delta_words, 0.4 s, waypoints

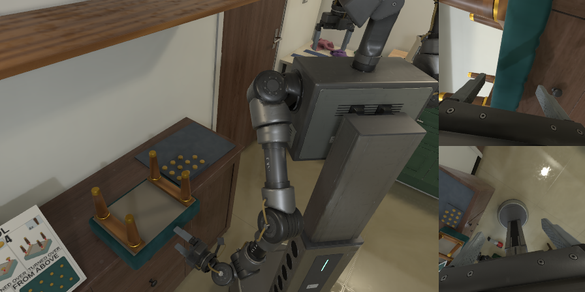R 450 389 1104, 0 100 0, 99 0 13, 110. L -92 932 587, -79 0 61, 0 100 0, 98. Base. Camera 970, 4 64 77, 100 -6 0

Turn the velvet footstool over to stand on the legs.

R right 0 L left 84 down 1 away 64 tipaway 0 B500500500
